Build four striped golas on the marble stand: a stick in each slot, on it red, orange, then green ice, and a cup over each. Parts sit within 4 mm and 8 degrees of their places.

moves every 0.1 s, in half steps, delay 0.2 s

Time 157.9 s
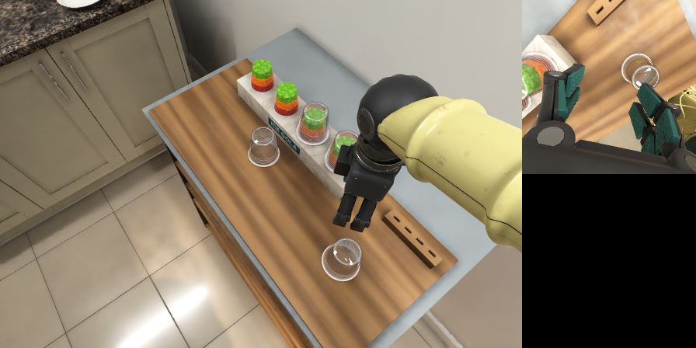C560 R535633306500600501466501406073e565524199

R497542476
R496526494
hold
hold
hold
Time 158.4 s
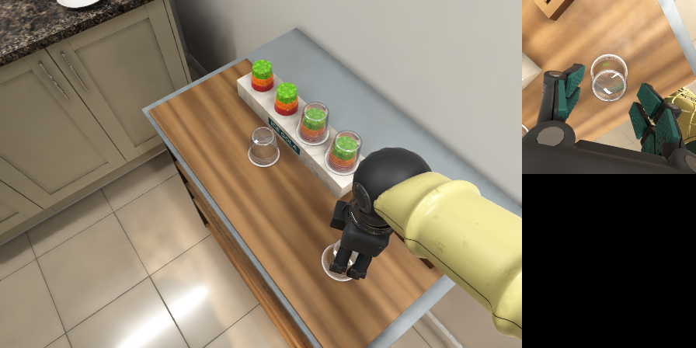C560 R534643296500600500466500406074e567526196

R500500502
hold
R500500502
hold
hold
hold
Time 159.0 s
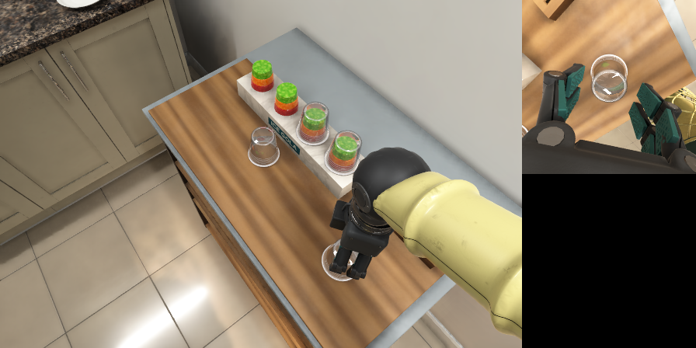C560 R534642296500600500466500406073e566526196

R500512500
R500526502
R500530502
R498526500
R498512498
hold
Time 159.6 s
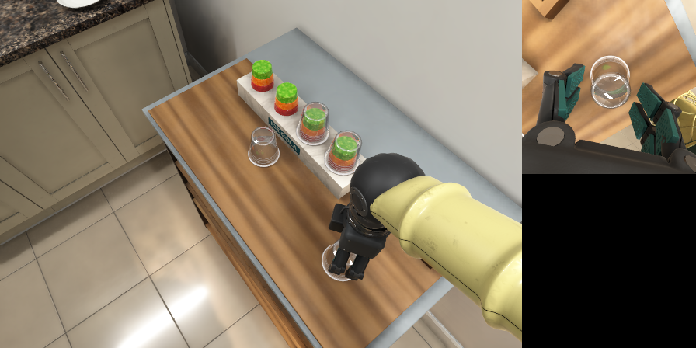C560 R534648296500600500466500406074e567527200

hold
R498500500500500500485
hold
hold
R500500500
